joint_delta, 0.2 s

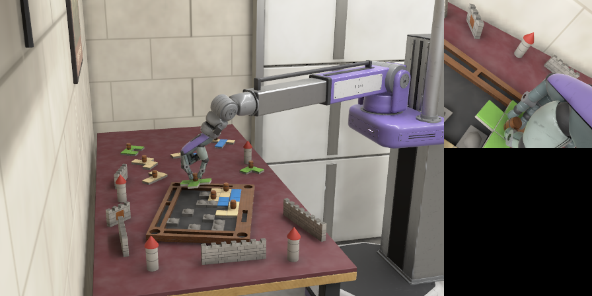R joints -22 90 283 -17 -63 46, 853 295 72, -7 13 -99, 95 -31 -11, 8, tips 16 36 121, 23 61 122, 5 57 122, -8 28 65, -16 31 57. Torso joints 608. Base. Camera 1128 1816 672, -22 -92 -32, -97 23 -1

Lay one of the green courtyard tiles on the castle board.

R502494499506512497492t501518492i498491498m500490495r500500498l500500502 B500500500
